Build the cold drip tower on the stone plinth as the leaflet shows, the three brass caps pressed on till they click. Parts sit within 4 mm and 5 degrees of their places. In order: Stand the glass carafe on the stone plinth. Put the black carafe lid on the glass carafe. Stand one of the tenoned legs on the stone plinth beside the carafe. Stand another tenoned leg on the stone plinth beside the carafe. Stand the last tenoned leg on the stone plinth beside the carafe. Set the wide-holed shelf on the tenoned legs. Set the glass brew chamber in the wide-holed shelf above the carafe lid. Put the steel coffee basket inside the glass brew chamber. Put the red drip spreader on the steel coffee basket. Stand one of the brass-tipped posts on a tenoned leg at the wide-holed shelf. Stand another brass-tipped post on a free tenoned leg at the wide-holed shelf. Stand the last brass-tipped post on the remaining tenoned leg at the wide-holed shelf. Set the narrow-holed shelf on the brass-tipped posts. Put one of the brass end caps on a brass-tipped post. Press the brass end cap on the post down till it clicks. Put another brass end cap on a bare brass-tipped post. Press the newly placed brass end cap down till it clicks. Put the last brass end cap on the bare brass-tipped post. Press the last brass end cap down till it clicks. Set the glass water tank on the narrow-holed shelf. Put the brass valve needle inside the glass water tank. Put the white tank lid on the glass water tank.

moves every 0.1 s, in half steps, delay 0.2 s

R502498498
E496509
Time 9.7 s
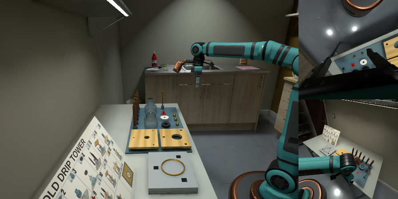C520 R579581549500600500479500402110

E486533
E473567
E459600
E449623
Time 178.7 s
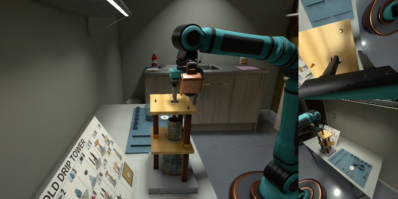C520 R532562412501600501600499500060

R504440514500502502500
R506428530500504502500
R510438560500510500500
R513466592500520500500
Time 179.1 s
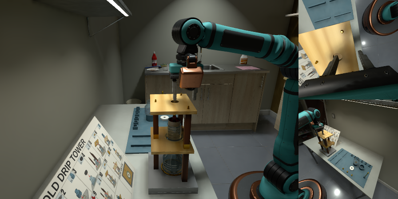C520 R532556413500600501600500500060

R516498618500528500500
R516524629500536500500
R516540631500540500500
R517550627502544500500
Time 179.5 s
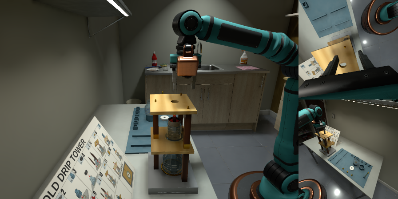C520 R533551428500600501599500488060

R518552623502546500484
R516552618502548499500
R514550614501548502500
R515548611501548502500
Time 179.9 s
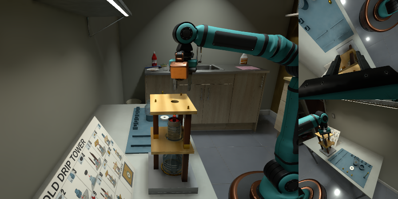C520 R536559449501600500593499464044

R515546607501548502500
R513546607502548499500
R513548604502548499500
R513546604502548499500
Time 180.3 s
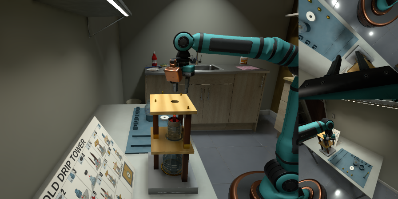C520 R538567468500600500579500439044

R514546605501548501500
R515546606501548501500
R514550605502546501500
R514556604502546501500
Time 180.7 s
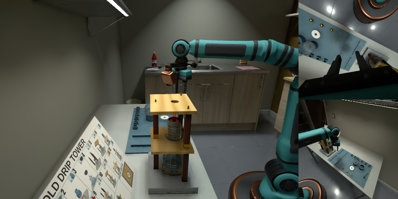C520 R540576485501600500559499420044

R512566602500546500500
R513580598500548500500
R513594588502546501500
R510608575502544501500
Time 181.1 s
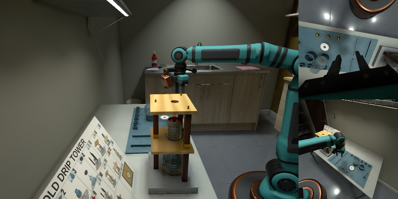C520 R541586503501600499536499407044

R509620558502540501500
R506628540502538500500
R505626525502530500500
R503616510
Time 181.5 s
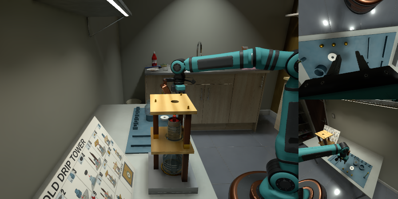C520 R543604515500600499511499401044

R502596502
R502572498500502500500
R502544498
hold
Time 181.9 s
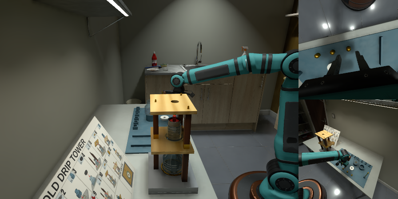C520 R543624518501600500500500400044

hold
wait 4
R500498496
hold
hold
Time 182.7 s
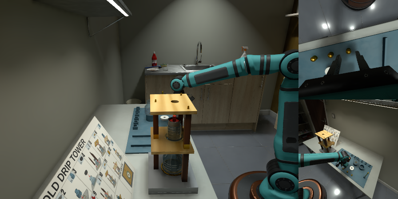C520 R543628517501600500500500400044

hold
R502512498
R502526498
R502540498
R502544500
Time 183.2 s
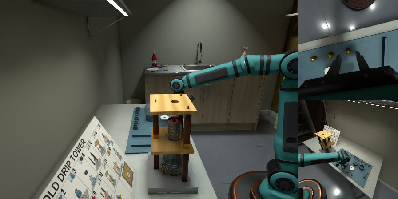C520 R543628517501600500500500400044

R500540500
R500530500
R502518498
R502506498
